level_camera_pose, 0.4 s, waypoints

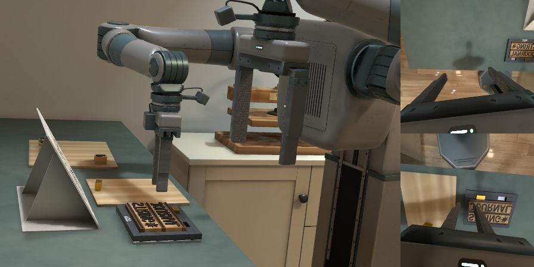R -56 396 1345, 0 100 0, 25 0 -97, 42. L 115 206 954, 0 100 0, -47 0 89, 128. Base. Camera 467, 2 20 98, 100 -9 0
R486599586500600500525500403042 L529551489500600500453500589128 B500500500

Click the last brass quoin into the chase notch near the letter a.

R458598608500600500509500400042 L529551488500600500453500588128
